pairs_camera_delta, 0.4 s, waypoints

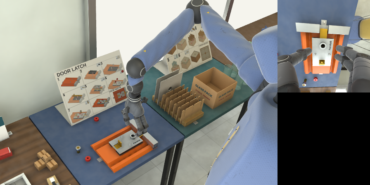R -26 178 1633, -3 80 59, 63 48 -61, 72, tips 0 -48 172, 15 46 174, -15 47 174. Base. Camera 1283, 7 -77 -64

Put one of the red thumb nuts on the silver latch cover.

position x=+0 y=+0 z=+0 grip=+80 thumb thumb_x=+0 thumb_y=-43 thumb_z=+4 index index_x=+0 index_y=+44 index_z=+4 middle middle_x=+0 middle_y=+42 middle_z=+4 | base forward=+0 left=+0 turn_left=+0.0
